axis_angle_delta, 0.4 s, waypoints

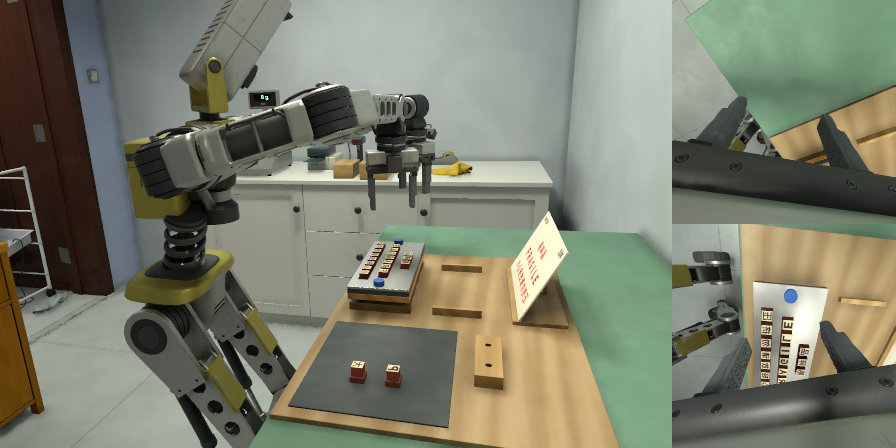R 414 91 170, 1 0 -100, 97 23 1, 78. L 454 325 158, 0 0 -100, 71 -71 0, 80. Base. Camera 505 -1027 448, -19 94 -28, 98 18 -5

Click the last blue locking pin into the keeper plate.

right position: -2.4 -6.0 4.0; rotation: -0.01 0.01 1.00 44.9; gripper: 10.1
left position: 0.0 0.0 0.0
base: 0.0 0.0 0.0
